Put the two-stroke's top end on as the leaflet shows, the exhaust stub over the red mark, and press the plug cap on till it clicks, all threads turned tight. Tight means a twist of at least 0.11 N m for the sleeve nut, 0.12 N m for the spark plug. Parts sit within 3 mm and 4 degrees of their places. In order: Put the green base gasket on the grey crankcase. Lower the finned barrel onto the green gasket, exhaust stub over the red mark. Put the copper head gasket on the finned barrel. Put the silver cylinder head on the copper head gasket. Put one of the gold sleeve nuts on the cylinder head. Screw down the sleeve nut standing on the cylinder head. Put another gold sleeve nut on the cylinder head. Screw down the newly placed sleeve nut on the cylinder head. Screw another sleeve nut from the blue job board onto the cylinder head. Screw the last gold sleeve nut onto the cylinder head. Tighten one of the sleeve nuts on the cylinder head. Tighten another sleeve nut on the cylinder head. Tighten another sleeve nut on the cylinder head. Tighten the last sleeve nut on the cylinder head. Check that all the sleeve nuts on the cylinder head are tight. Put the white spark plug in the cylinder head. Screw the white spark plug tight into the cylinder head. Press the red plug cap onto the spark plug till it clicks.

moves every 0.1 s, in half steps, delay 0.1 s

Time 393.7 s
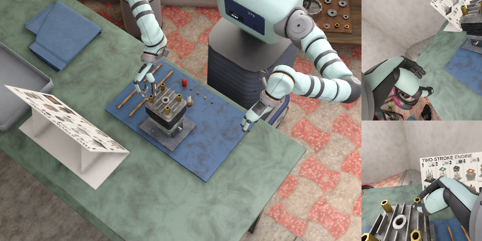C561 R466873481537564433412500452002t513528604i514548605m506537560e449830591 L550862445500600500574500567034t513484604i517437605m504437605e632852474

Rm500500497
hold
R502496506m500500497
hold
hold
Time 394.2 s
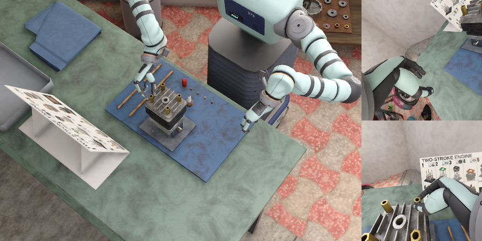C561 R466873481537564433412500452001t513529604i513549605m506537556e449829591 L550862445500600500574500567034t513484604i517437605m504437605e632852474

Rm500500498
hold
hold
Rm500501498
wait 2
R504496506500516500500
R506496506500532500500
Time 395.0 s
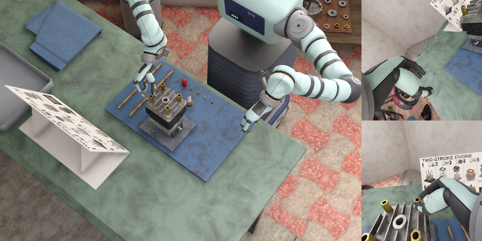C561 R466873481536564432412500453002t513529604i513548605m506538553e449829591 L550862445500600500574500567034t513484604i517437605m504437605e632852474

R506496506500536500500
R506496506500538500500
R506496506500538500500
R506496506500538500500e540474456
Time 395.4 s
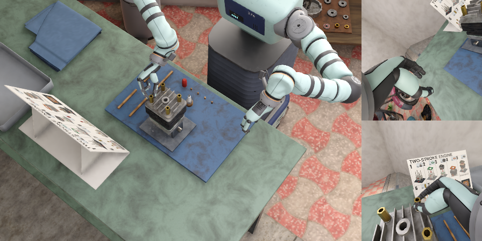C561 R466873481516564425402500479002t513529604i513549605m506538553e453826585 L550862445500600500574500567034t513484604i517437605m504437605e632852474

R506496506500538500500
R506496506500538500500
R506496504500538500500
R506496504500538500500
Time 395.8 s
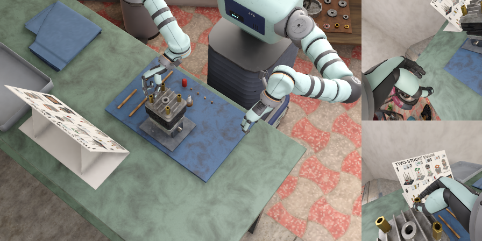C561 R466873481494564424400500508002t513529604i513548605m506538553e462821577 L550862445500600500574500567034t513484604i517437605m504437605e632852474

R506496504500538500500
R506496504500538500500
R506496504500538500500
R506496504500538500500
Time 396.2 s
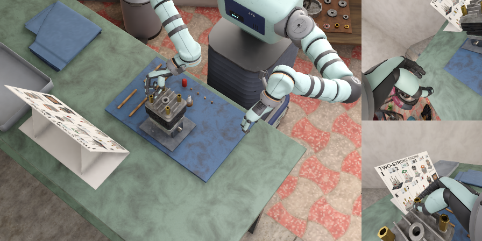C561 R466873481470564430408500539002t513529604i513548605m506538553e474819566 L550862445500600500574500567034t513484604i517437605m504437605e632852474

R506496504500538500500
R504496502500536500500
R504496504500522500500
hold
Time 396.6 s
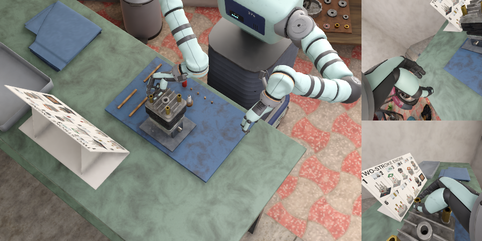C561 R467873481455565438420500559002t513528604i513548605m506538553e482820559 L550862445500600500574500567034t513484604i517437605m504437605e632852474

hold
hold
hold
hold
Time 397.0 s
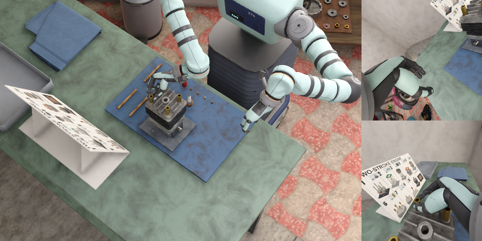C561 R467873481454564439420500560002t513528604i514548605m506538553e483821559 L550862445500600500574500567034t513484604i517437605m504437605e632852474

hold
hold
hold
hold
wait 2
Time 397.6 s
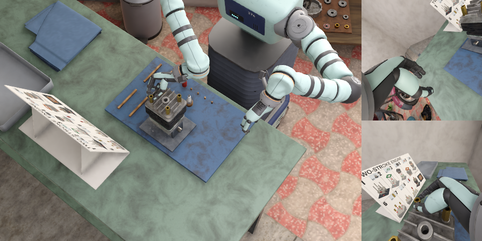C561 R467873481454564439420500560002t513528604i514548605m506538553e483821559 L550862445500600500574500567034t513484604i517437605m504437605e632852474

hold
hold
hold
hold
hold
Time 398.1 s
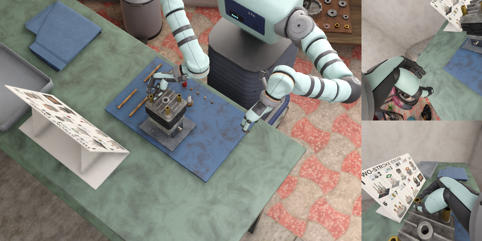C561 R467873481454564439420500560002t513528604i514548605m506538553e483821559 L550862445500600500574500567034t513484604i517437605m504437605e632852474

hold
hold
hold
Rt505528486i506471484
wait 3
